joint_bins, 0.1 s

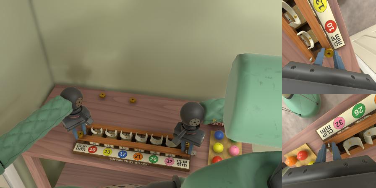R joints 70 32 -96 121 -113 85 -56, 556 3 66, 0 0 -100, 55 84 0, 19. L joints 36 64 -48 109 68 -89 72, 672 445 66, 0 0 -100, -58 82 0, 28. Torso joints 811. Base. Camera -148 223 1022, 74 -4 -67, -6 -100 -1

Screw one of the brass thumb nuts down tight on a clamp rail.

123 128 134 127 126 133 169 44 131 129 125 128 129 129 85 45 128 128 128 128
